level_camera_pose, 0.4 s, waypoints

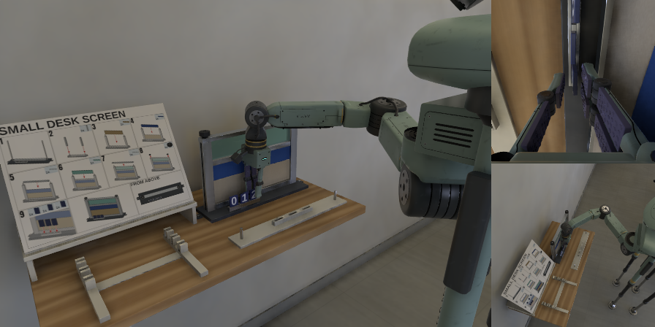R 17 455 1001, -4 100 5, -59 -6 81, 21. Base. Camera 1310, -1 34 94, 100 3 0
R504614500496600505441494581021 B500500500

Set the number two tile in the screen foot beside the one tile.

R504613500497600505441494580021
